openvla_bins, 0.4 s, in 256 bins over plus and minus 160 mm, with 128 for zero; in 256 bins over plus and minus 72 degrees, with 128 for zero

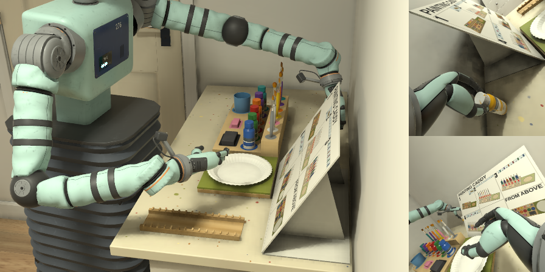R 22 34 1347, 22 -27 94, 98 7 -21, 32, tips 13 8 105, 13 70 106, 5 37 62. L 377 -32 1595, 3 90 44, -30 -41 86, 23, tips 13 -20 105, 20 -56 105, 5 -55 106. Base. Camera 780, -3 -90 -44

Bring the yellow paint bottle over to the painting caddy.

128 128 128 128 128 128 104 128 128 128 128 128 128 128 128 128 128 128 128 128 128 128 17 129 117 126 127 130 127 128 133 126 128 128 128
